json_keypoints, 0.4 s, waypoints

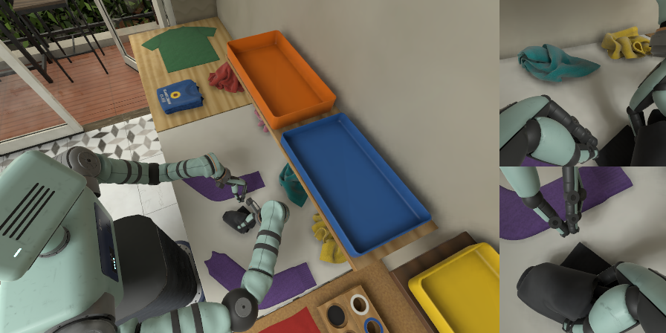R 484 -32 815, -83 1 -55, 51 41 -76, 14, tips 13 26 105, 17 53 105, 4 53 105. L 523 58 835, -12 -60 -79, -97 -8 21, 0, tips 12 -34 105, 17 -43 106, 3 -43 105. Base. Camera 403 -276 1696, 21 46 -86, 91 -40 1
{"right": {"points": [584.3, -32.9, 881.4, 475.6, -38.7, 828.0, 493.1, -24.6, 802.0], "thumb": [12.9, 25.9, 104.9], "index": [17.4, 52.7, 105.4], "middle": [3.5, 53.1, 104.9]}, "left": {"points": [537.6, 129.9, 929.6, 513.2, 56.9, 837.0, 532.7, 58.5, 832.8], "thumb": [11.9, -33.7, 104.9], "index": [17.3, -42.7, 105.6], "middle": [3.3, -43.0, 105.0]}, "base": [0.0, 0.0, 0.000]}

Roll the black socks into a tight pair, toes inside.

{"right": {"points": [584.1, -32.9, 881.7, 476.2, -38.1, 827.1, 492.0, -25.2, 803.5], "thumb": [13.0, 27.8, 104.5], "index": [17.3, 50.6, 104.6], "middle": [3.5, 52.2, 104.0]}, "left": {"points": [498.2, 117.0, 947.1, 488.6, 50.2, 846.9, 516.3, 56.1, 844.4], "thumb": [12.8, -29.4, 104.8], "index": [18.1, -49.1, 106.1], "middle": [3.4, -48.7, 105.1]}, "base": [0.0, -0.4, 0.000]}
